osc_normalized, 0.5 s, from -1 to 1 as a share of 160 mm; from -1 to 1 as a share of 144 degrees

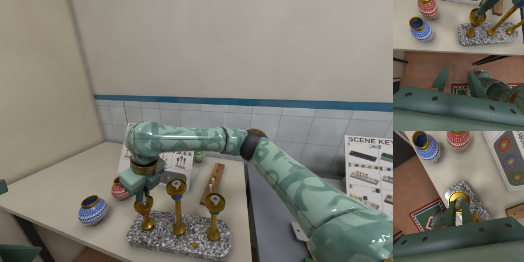R 546 -103 161, 26 10 -96, 39 -92 1, 14. L 482 97 180, 23 -45 -86, -89 -46 0, 45. Base. Head -36 20. Camera 199 -55 482, 76 -55 -34, -59 -81 0

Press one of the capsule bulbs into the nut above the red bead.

[0.002, -0.001, 0.105, 0.000, 0.000, 0.000, 1.00, 0.000, 0.000, 0.000, 0.000, 0.000, 0.000, 0.18, 0.000, 0.000, 0.000, 0.000, 0.000]
